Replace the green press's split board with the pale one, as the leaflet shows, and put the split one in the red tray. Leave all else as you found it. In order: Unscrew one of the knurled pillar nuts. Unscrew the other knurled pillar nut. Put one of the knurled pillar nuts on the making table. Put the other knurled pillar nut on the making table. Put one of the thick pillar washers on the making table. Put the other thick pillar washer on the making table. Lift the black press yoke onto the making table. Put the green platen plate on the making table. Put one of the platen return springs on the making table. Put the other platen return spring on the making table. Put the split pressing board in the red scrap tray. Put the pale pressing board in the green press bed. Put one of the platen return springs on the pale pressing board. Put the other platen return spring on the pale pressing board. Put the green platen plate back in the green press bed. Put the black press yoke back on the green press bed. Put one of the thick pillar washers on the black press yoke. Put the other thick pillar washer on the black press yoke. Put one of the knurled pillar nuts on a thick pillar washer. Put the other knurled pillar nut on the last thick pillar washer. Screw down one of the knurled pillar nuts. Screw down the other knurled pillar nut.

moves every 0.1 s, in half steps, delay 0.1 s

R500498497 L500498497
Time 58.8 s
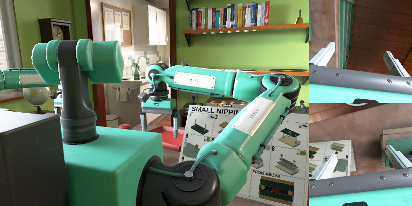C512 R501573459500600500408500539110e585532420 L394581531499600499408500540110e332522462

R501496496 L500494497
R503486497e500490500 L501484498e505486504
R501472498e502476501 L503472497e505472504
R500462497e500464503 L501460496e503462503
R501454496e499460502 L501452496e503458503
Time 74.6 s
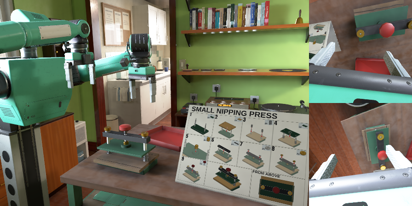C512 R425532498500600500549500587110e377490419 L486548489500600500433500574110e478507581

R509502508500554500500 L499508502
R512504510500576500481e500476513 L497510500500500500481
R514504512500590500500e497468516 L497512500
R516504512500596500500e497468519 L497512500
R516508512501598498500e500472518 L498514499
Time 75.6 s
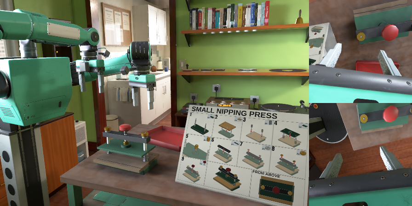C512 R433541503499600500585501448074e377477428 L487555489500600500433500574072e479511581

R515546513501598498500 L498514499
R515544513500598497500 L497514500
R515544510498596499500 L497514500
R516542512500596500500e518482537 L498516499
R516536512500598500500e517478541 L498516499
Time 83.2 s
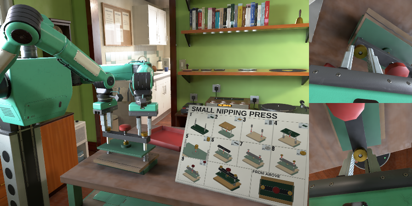C512 R443584513500600500462500407028e397478450 L487584490500600500400500503029e481525583

R499500502501382498500 L497498500500384500500
R497500503501380498500 L497498500500382500500
R497500503501382498500 L497498500500382500500e498490496
R497500503500382500500e506540478 L497498500500382500500
R497500503500382500500 L497498500501384498500
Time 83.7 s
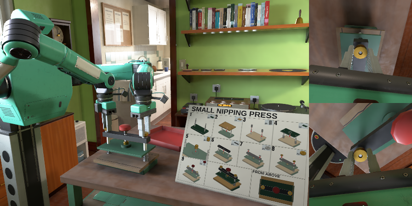C512 R444584512500600500567500426027e398488442 L487584490499600500454500411029e481524583

R497500503500382500500 L497498500501386498500
R497500503502382501500e504536483 L497498500500384500500
R497500503502390501500 L497498500500390500500
R496500505502432501500 L497498500500432500500
R496500505500478500500
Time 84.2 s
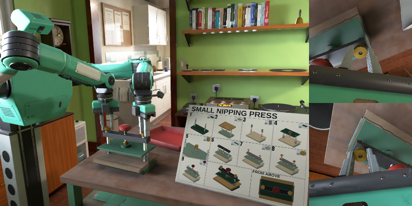C512 R444584512500600500596500527027e399497437 L487584490500600500559500419029e481522583

hold
L497498500500500500500
hold
R497498500
hold
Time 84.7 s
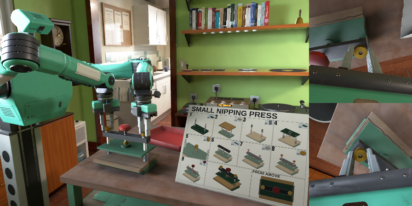C512 R444584512500600500593500536027e399497437 L487584490500600500566500425029e481522583

hold
hold
R496500502502550501511 L497500500500550500510
R496500502502600501500e501484511 L497500500500600500509
R496500502500614500500 L497498503500616500500
R499498502501616498500 L497498503500618500500
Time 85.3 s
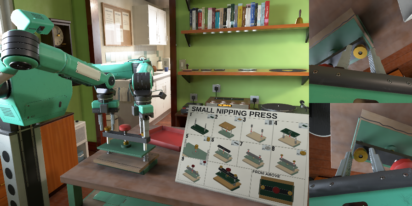C512 R444584513500600500599500488038e399495438 L487584490500600500523500403038e481523583

R499498502501616498500e497472516 L497498500500616500500
R497498500500616500500 L497498497500616500500
R497498500500616500500 L497498500500616500500
R497498500500616500500e498466524 L499498502500616500500
R497498500500616500500 L499498502500616500500
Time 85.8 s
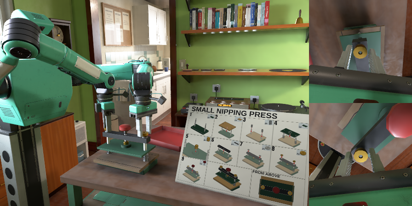C512 R444584513500600500532500405038e398487443 L487584490500600500422500437038e481524583

R499498502500614500500 L497498500500614500500
R497498500500616500500e497464534 L497498500500616500500
R497496500500618500500 L497498500500618500500
R496498502500616500500 L497498500500618500500
R497498500500598500486 L497498500499598502486
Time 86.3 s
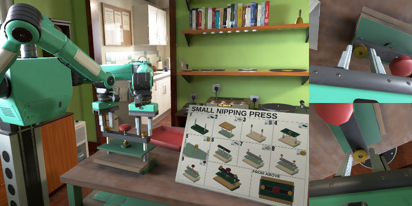C512 R444584513500600500422500438038e396473454 L487584490500600500415500553038e481525583

R497498500500518500500 L497498500499516502500e500496494
R498498499500428500500 L497498500500428500500
R498498499500388500500 L497498500501390498500
R498498499500384500494 L497498500500384500500
R500498500501384498500 L497498500500384500494
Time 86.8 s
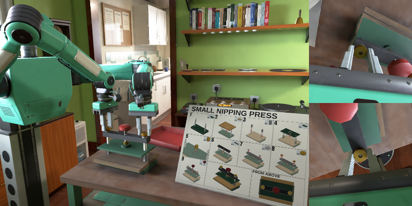C512 R443584513499600500453500412029e397476451 L487584490500600500401500514029e481524583

R500498500501382498500e505544467 L497498500500384500500
R500500500501382498500 L497498500500384500500
R499500502501382498500 L497498500500382500500
R499500502500384500500 L497498500500382500500e498492499
R500500503500384500500 L497498500500384500500
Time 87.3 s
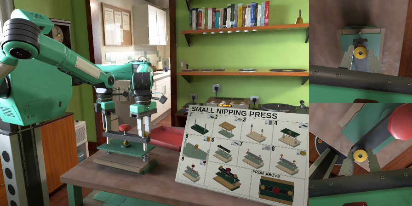C512 R443584512500600500558500419029e398487442 L487584490500600500444500417029e481524583

R500500503500380500500e504536480 L497498500500382500500
R497500503501380498500 L497498500500382500500
R497500503502384501500 L497498500500384500500
R497500503502398501510 L497498500500398500510
R497500503500480500509e501506498 L497498500500482500509
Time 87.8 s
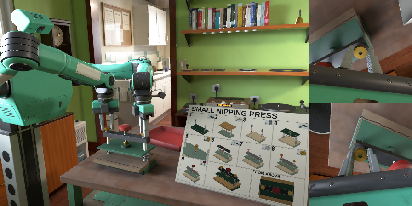C512 R444583512500600500599500516030e399496437 L487584490500600500549500413033e481522583

R497500503500570500500 L497498503500572500500
R497498503500610500500e500476513 L497498503500610500500
R497498500500618500500 L499498502500616500500
R497496500501618498500e497470516 L498498499500618500500
R497498500501616498500 L497498500500618500500
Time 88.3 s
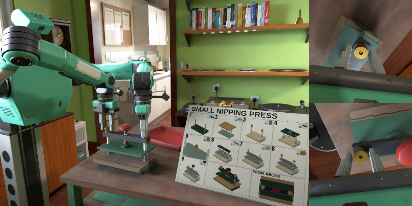C512 R444584513500600500584500446038e399493440 L487584490500600500479500402038e481523583

R497498500500616500500 L497498500500616500500
R497498500500618500500e498468524 L499498502498618499500
R497498500500618500500 L499498502498618499500
R499498502501616498500 L497498500500618500500
R499498502501616498500e495462533 L497498500500618500500
